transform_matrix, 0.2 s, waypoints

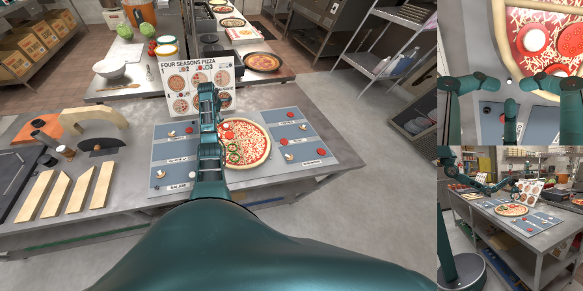R 679 -88 67, 0 0 -100, -91 40 0, 31, tips 0 -24 136, 21 12 137, -21 12 137. Base. Head -10 55. Camera 101 -13 650, 56 -10 -82, -18 -98 0
matrix: -0.405 -0.915 0.001 0.679 -0.915 0.405 0.001 -0.088 -0.002 -0.001 -1.000 0.067; gripper: 0.031; thumb: 0.000 -0.024 0.136; index: 0.021 0.012 0.137; middle: -0.021 0.012 0.137
base: 0.000 0.000 0.000
head: -0.183 0.959

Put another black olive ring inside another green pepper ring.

matrix: -0.327 -0.945 0.001 0.700 -0.945 0.327 0.001 -0.040 -0.001 0.000 -1.000 0.067; thumb: 0.000 -0.025 0.136; index: 0.021 0.012 0.136; middle: -0.021 0.012 0.136
head: -0.181 0.959
